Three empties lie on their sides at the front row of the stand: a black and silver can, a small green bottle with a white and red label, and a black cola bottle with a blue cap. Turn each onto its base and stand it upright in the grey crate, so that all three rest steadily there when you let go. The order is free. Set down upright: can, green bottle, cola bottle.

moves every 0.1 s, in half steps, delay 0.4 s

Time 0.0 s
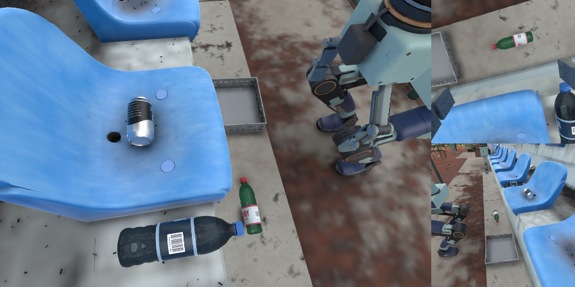C564 R552582309500600500516500401138e622480351

hold
R482506507
R457514517498496501500
R433522525495490507500
R417524528493482513500
R407526531493476516500
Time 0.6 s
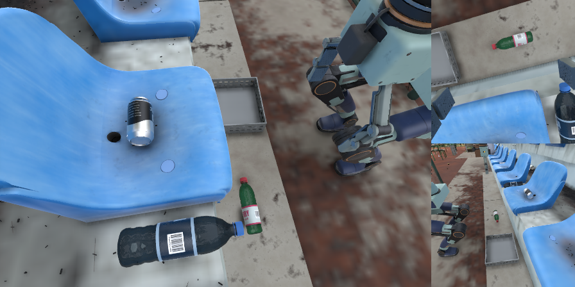C564 R551583310500600500516500401138e622480350

R407526534491472517500
R409524537491470520500
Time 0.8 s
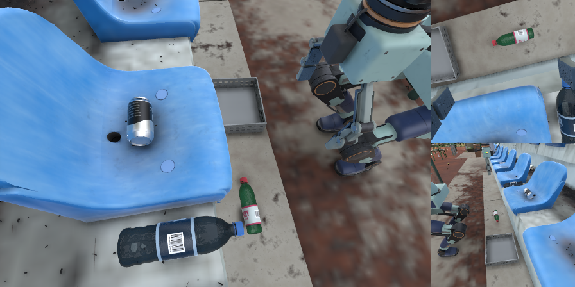C564 R544585313498600499519499402138e618482350

R410520541489470522500
R411520543489472522500
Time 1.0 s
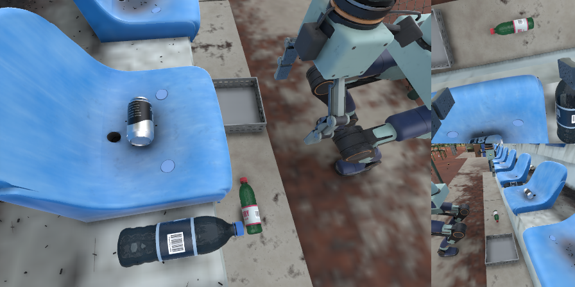C564 R531589317492600495531497405138e613484351

R413518544489472522496
R414520546488472520500
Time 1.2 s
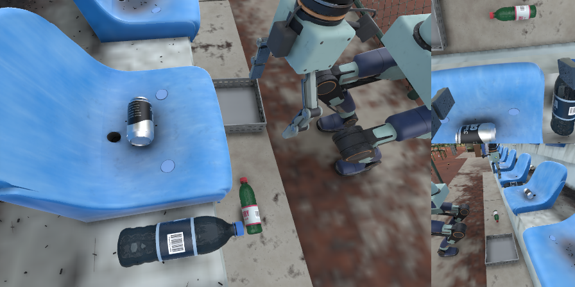C564 R521591321486598489542497409138e608485353

R414518549488472520496
R414518549486472521500
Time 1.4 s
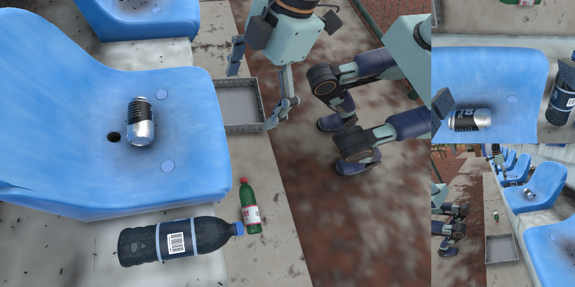C564 R514593325481597485550496413138e603487357

R415518548486474521500
R414522549486474521500
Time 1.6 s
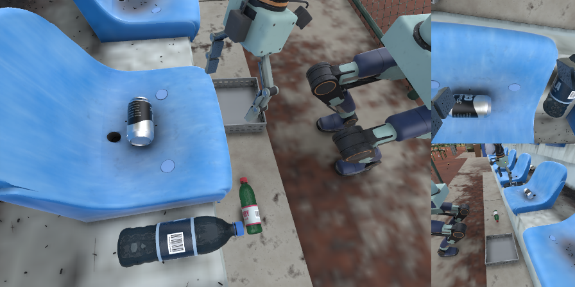C564 R504595330476595478559496419134e598490362

R413526544485474522500
R414534540485476522500
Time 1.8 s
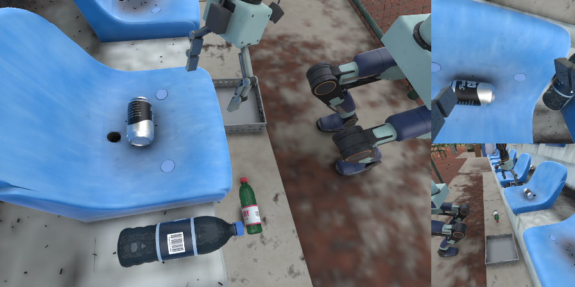C564 R495597335472592471568497427132e591493369

R418542532487480518497
R434546517490488513500
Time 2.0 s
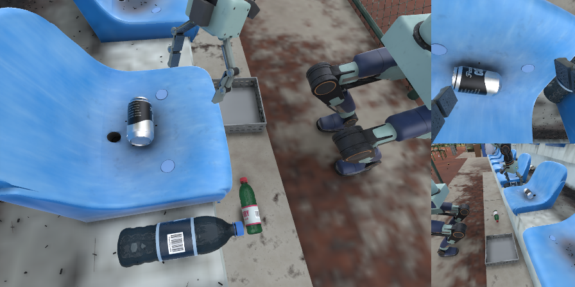C564 R483601342468587462577500436132e585499377

R456548499495494509500
R477536490
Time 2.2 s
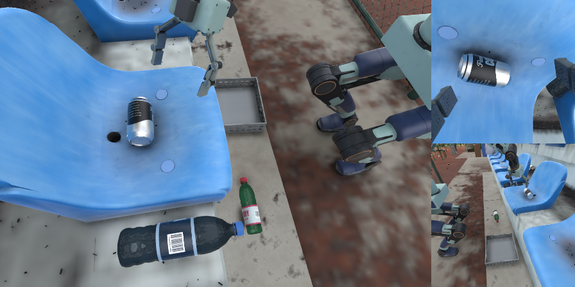C564 R474605346466582454582503443132e578507385

hold
R500502497
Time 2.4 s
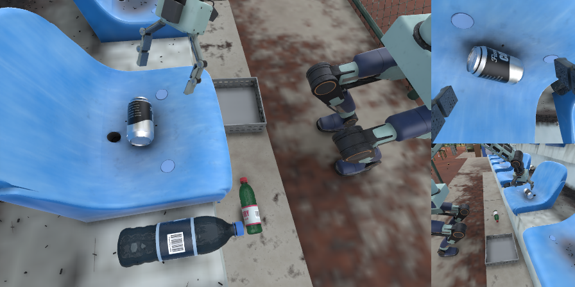C564 R468609348465580451584504446129e573517389

hold
hold
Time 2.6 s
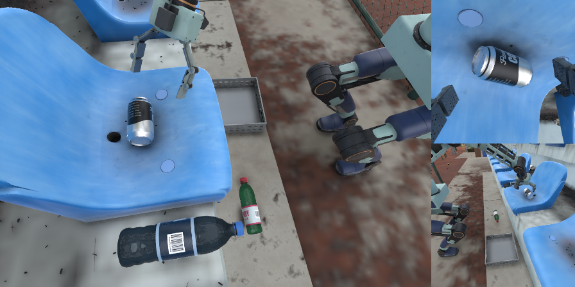C564 R465613347464579450585505447129e570521390

hold
R485514478497500500500
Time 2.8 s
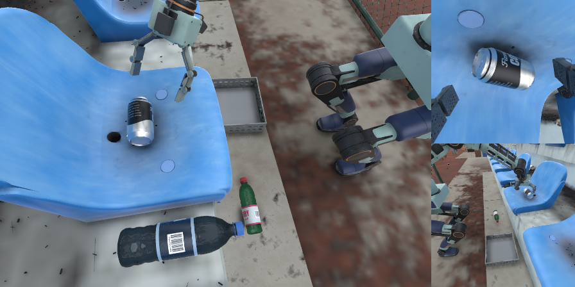C564 R465613347464578450585505447129e570522390

R468530457
R462546446497500500500
R462548449496502501496
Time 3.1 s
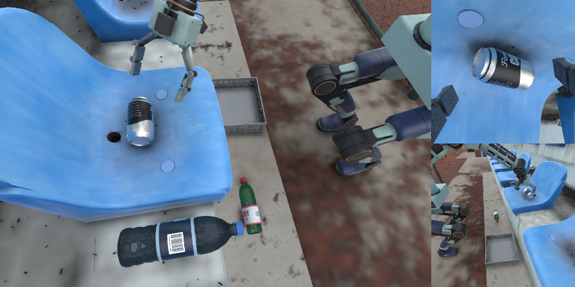C564 R465613347463578450584505447129e570521390

R470548460
R478540469498500501500
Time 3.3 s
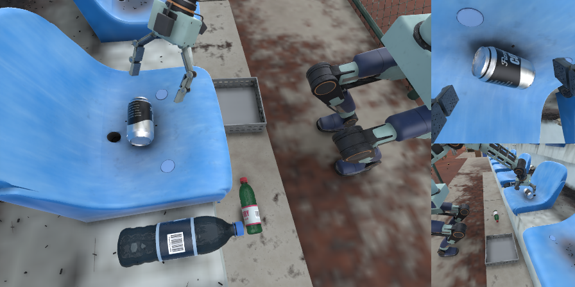C564 R462617342464578449585504447129e567527387

R484526480
R489520486
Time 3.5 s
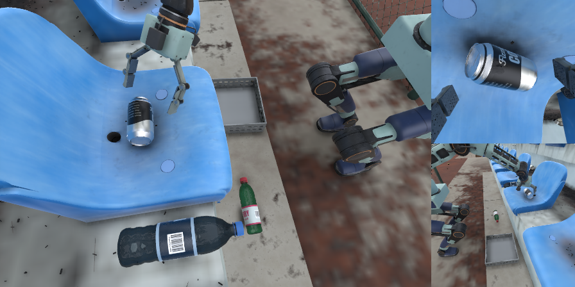C564 R458622336464577448584503447127e564536383

hold
R499504498
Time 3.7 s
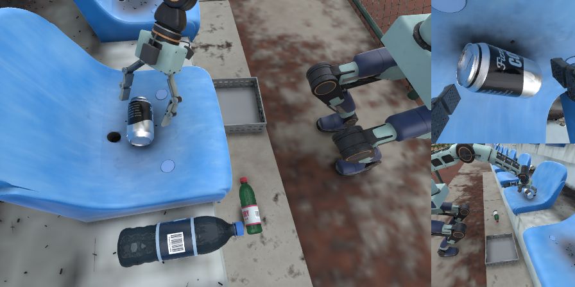C564 R456626333464577448584503447125e562542380

hold
R500500500500500500460
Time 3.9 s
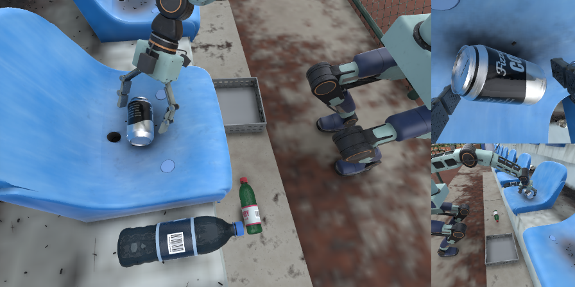C564 R454629331464577447585503447125e562546379

R500498500500500500460
R500498500500500500460
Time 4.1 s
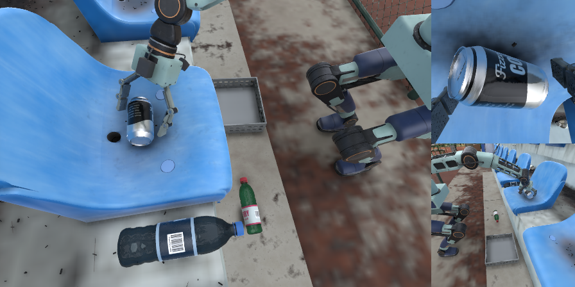C564 R454629331464577447585503447125e562546378

R500500500500500500460
R500502500500500500460
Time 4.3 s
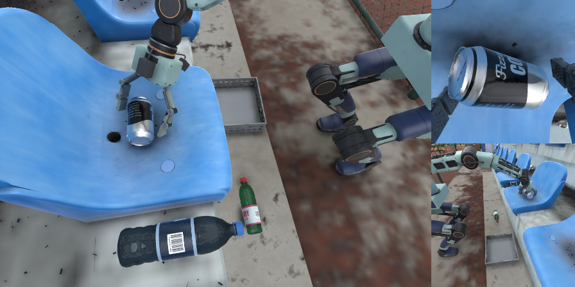C564 R454629331464577447584503447125e562546378

hold
hold
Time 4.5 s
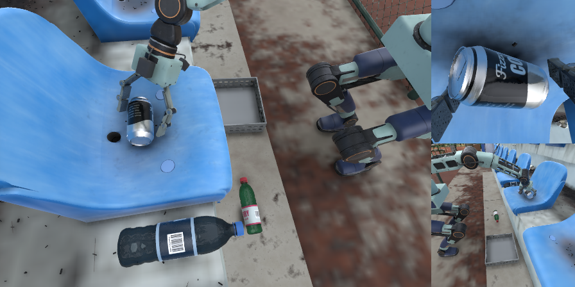C564 R454629331464577447584503447107e562546378

hold
hold
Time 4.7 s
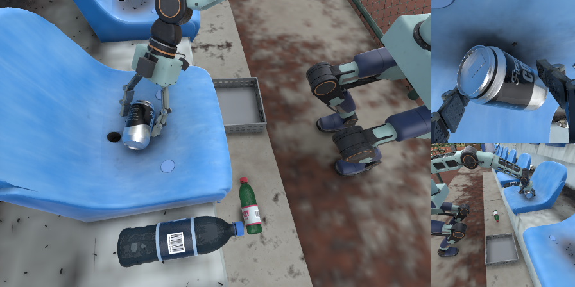C564 R454629331464577447584503447080e562546378

hold
R503488500
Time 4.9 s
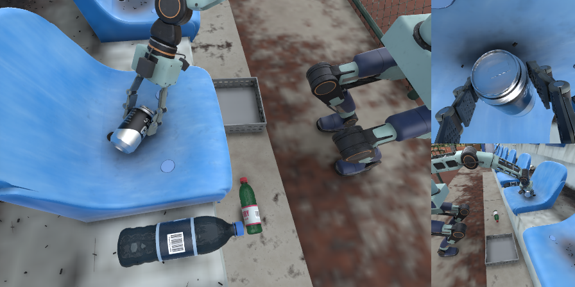C564 R454629331464577447584503447064e562546378

R508472504
R514450512503498503500
R525440521505496503500e520420509
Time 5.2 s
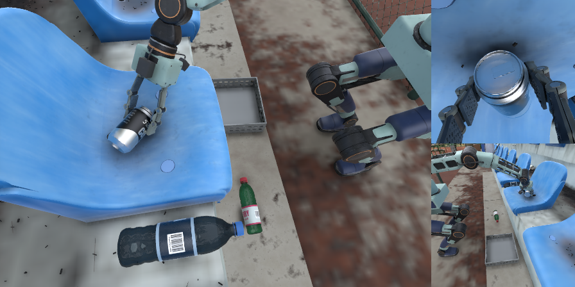C564 R454629331463577447584503447064e562546378

R533438535508496504500e527412514
R539446548512494506500
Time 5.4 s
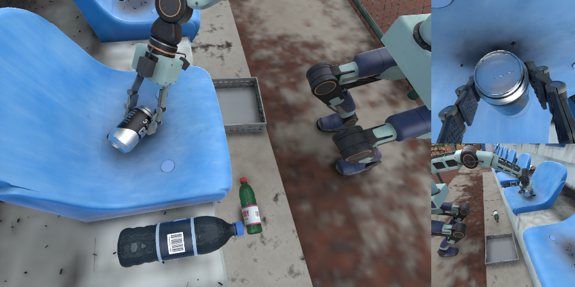C564 R454626331463577447584504446064e562543379

R537460550512492506500
R530474540511490504500
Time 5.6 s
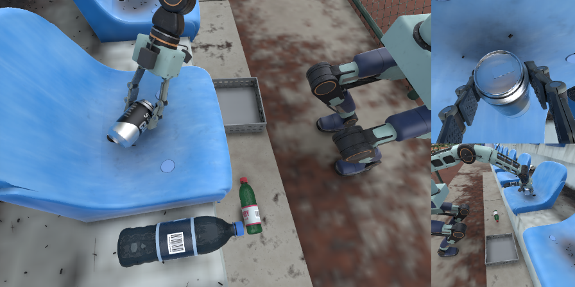C564 R458618334463577449585507448063e564534380

R516488523507494502500
hold
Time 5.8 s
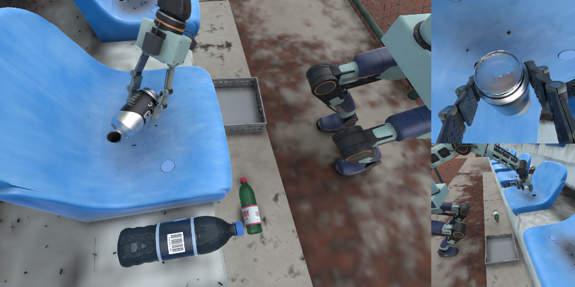C564 R461614339462578451586510450063e568524383

R500502500502500499500
hold
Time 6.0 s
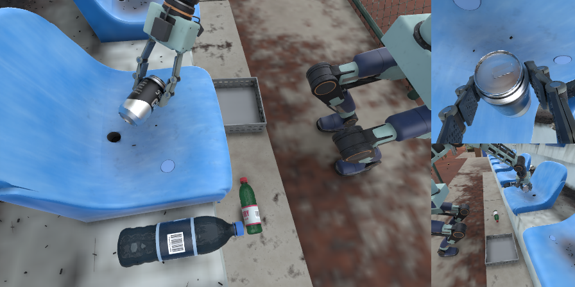C564 R465610344462580453587515454063e571519386

R504500502
R523494520501498502500
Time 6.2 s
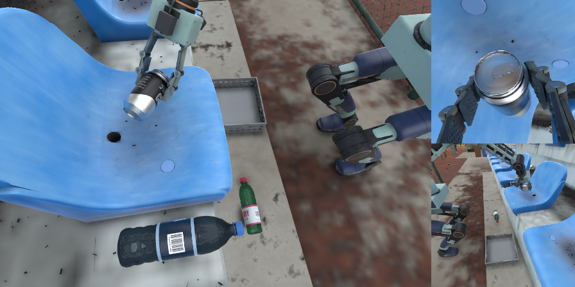C564 R465610344462580453587515454063e572517386

R546484538504498502500
R569478547508494501500
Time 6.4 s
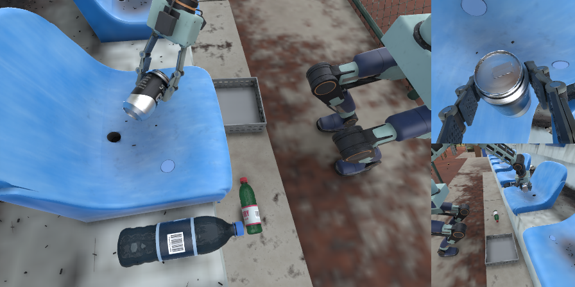C564 R465610344462580454588515454063e572518386

R584482548514490502500
R590482551521484504500
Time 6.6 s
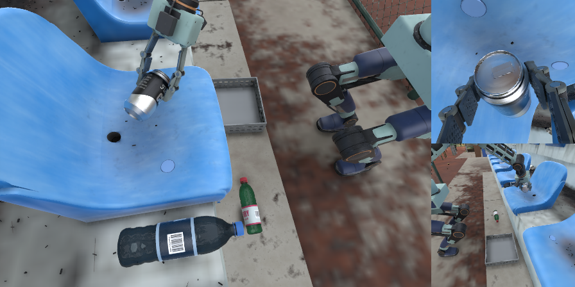C564 R468610346462580454588516455063e573515387

R591482550527480504500
R591486550529478505500
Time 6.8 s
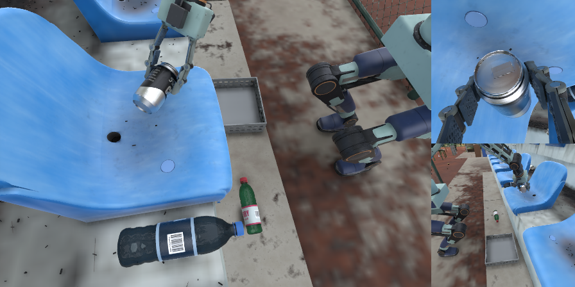C564 R475607351462581456588518457063e578508391

R586488547529476505500
R583494549528476503500
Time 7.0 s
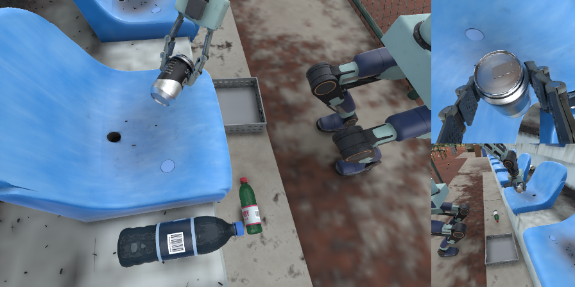C564 R485605356462583460590522463063e585500393

R581504553528476503500
R575522558530474502500
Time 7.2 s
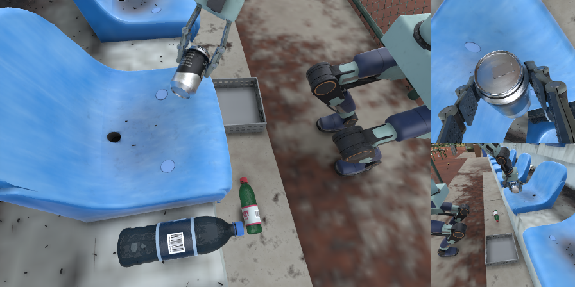C564 R495604362463587466592528473063e592493393

R562536558528474503500
R546554558527474504500
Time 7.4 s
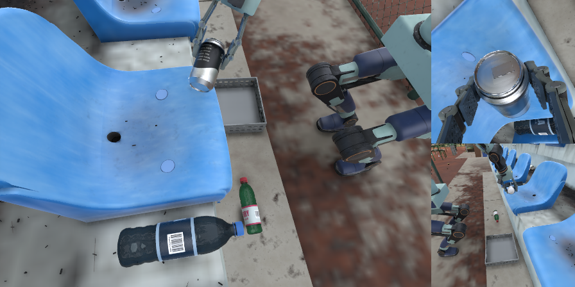C564 R506603369464590474593533487063e599488392

R532568559527474504500
R514580553527474504500
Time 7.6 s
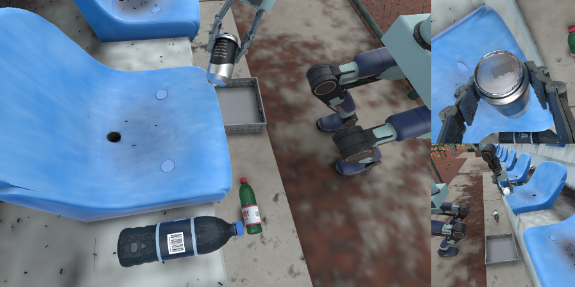C564 R514606375465592480594535500063e604484392

R502582547528476506500
R493584542526476507500
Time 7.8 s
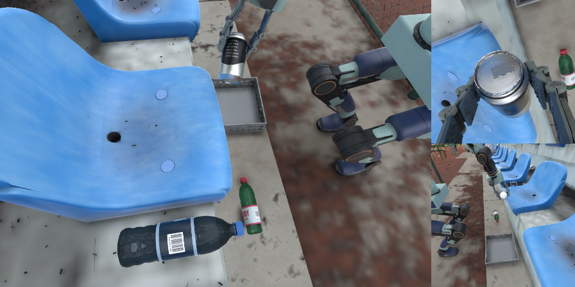C564 R519612382465593486592537513063e605484393

R486586537526474507500
R480588536527474509500
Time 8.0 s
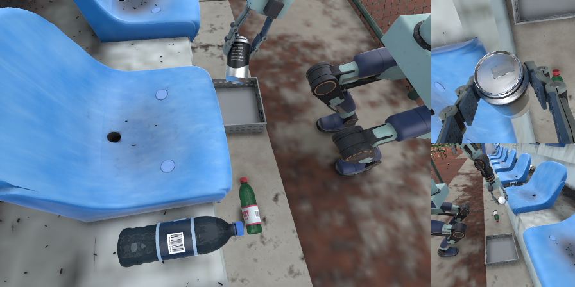C564 R520619386464593490590537523063e601487395

R478586533526476510500
R478586533526476510500e435568467
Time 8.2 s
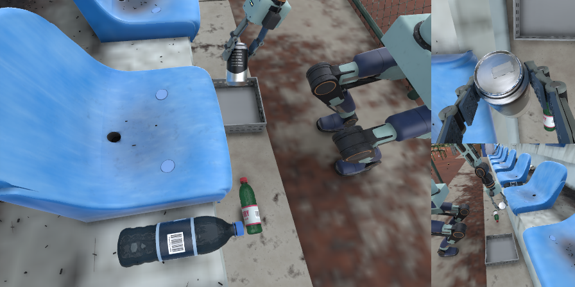C564 R519628391463593496586536535063e595491394

R478586530527476512500e436576462
R480590529528476513500
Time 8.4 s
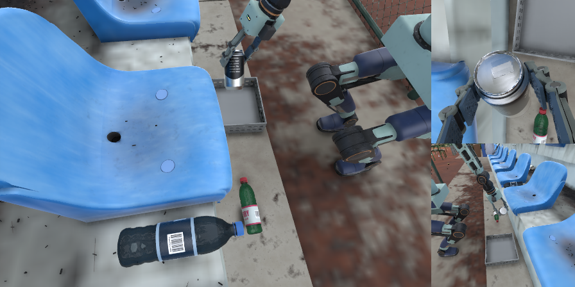C564 R516641396459591502579534550063e588497392

R480592526528476513500
R483590521527478512500
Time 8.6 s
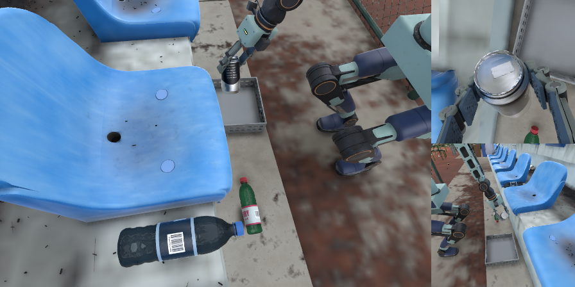C564 R515648398457590505575533558063e581504389

R485592520528480513500e455614441
R487596518530480515500
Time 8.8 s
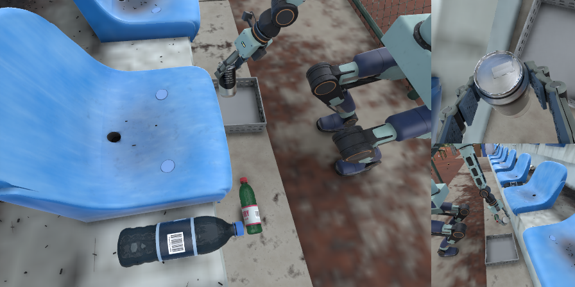C564 R512658402452587510567529568063e573514385

R490598516530482515500
R490596510530482515500e486644437
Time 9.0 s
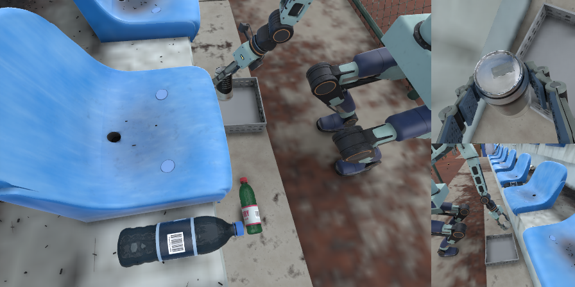C564 R511668404447584514559525577063e568525379

R492598509528484513500
R495598507524488511500
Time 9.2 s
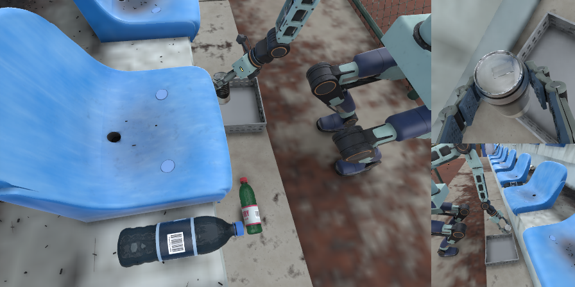C564 R509679406442579518552519584063e563539373

R498592504519492511500
R498574501512496506500e519594482
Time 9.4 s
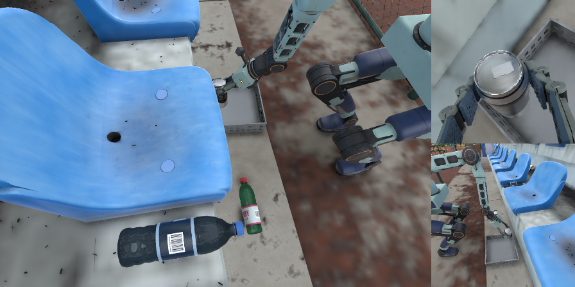C564 R508689408436574522545512589063e562554366

R499560498507498502500e515568496
R499544498e511548501
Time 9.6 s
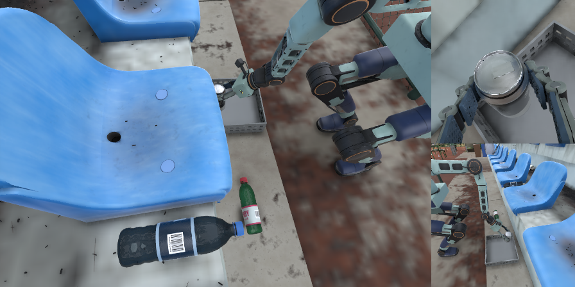C564 R508700408432569525539505592063e563570361

R500534500501500502500e511536504
R500524500e506524508
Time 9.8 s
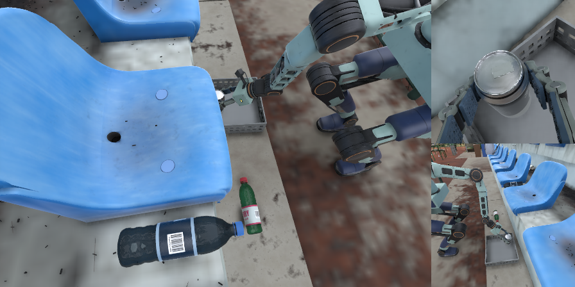C564 R507711409430566527537501593063e565581359

R502518499e506516501
Re503512503
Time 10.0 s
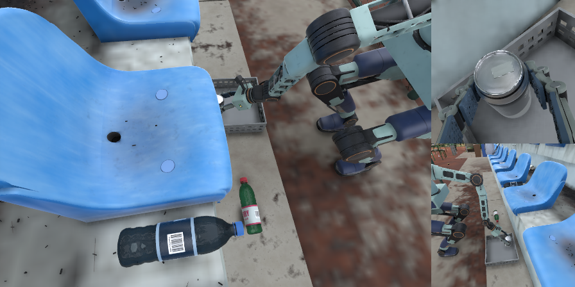C564 R507714409429565528537500593063e566586359

R502514499
hold
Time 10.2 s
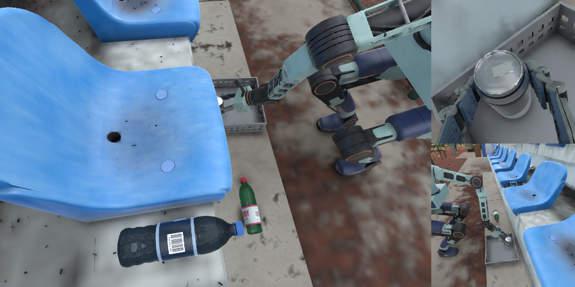C564 R507716409429564528537500593064e567589360

hold
R503508497499500498530
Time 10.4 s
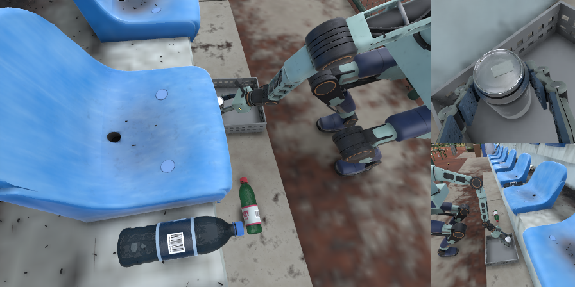C564 R507717409428564528537500593064e568590360

hold
hold
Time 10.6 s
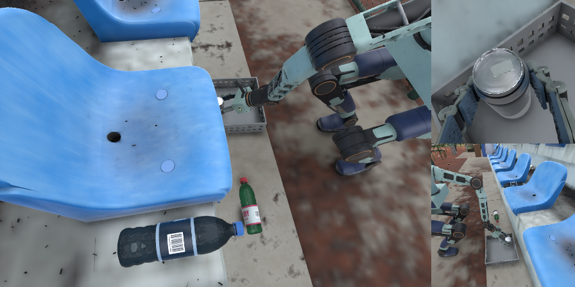C564 R507717409429564528537500593064e568590360

hold
hold
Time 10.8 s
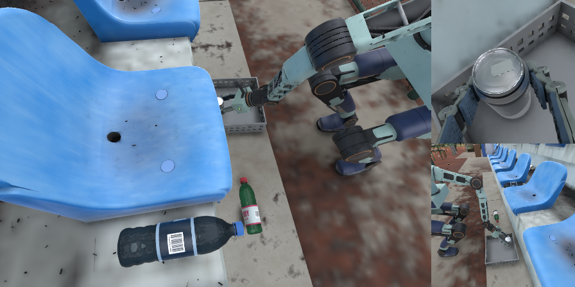C564 R507717409429564528537500593064e568590360

hold
R502498499
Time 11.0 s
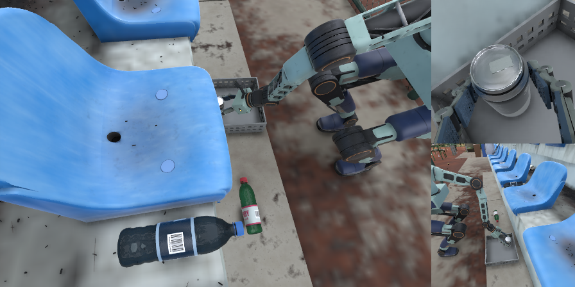C564 R507718409429565528537500593090e568591360

R507488497
R519476492499500498500
